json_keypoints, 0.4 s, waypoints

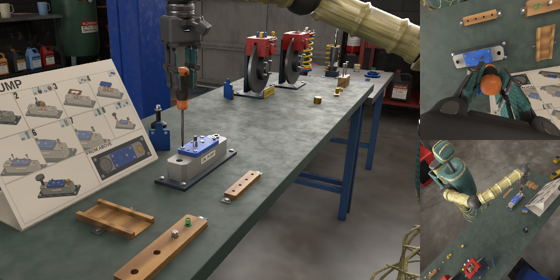R 746 237 242, 0 0 -100, 60 80 0, 31. Camera 326 1094 453, 35 -87 -36, -93 -38 0
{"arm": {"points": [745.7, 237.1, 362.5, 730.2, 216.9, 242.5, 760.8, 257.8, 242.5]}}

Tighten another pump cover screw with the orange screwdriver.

{"arm": {"points": [746.0, 238.7, 360.5, 726.0, 236.8, 240.3, 768.8, 239.4, 240.7]}}
